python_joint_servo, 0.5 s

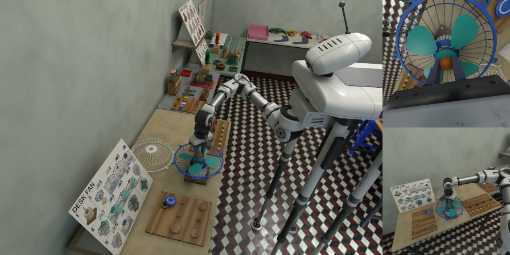R joints 56 105 -89 118 -76 83 117, 664 31 160, 0 1 -100, 83 56 1, 28. Torso joints 648. Base. Camera 732 969 1044, -1 -79 -61, -100 -2 5
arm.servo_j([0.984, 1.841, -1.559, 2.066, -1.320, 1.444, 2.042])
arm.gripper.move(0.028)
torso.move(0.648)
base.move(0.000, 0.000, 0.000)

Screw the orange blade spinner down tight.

arm.servo_j([0.987, 1.848, -1.563, 2.064, -1.313, 1.438, 2.183])
arm.gripper.move(0.000)
